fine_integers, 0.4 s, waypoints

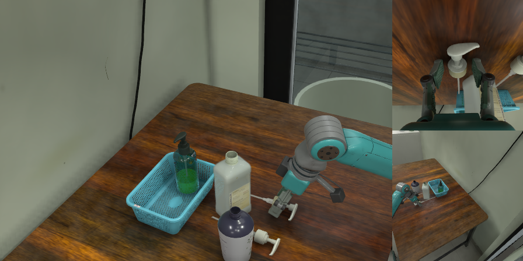R 806 283 771, 37 2 -93, -4 100 0, 50. Camera 539 1030 1576, 44 -67 -60, -86 -50 -7
80608,28337,77096,-566,27615,167,5021

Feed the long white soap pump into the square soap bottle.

80695,28322,77069,-561,27547,174,804
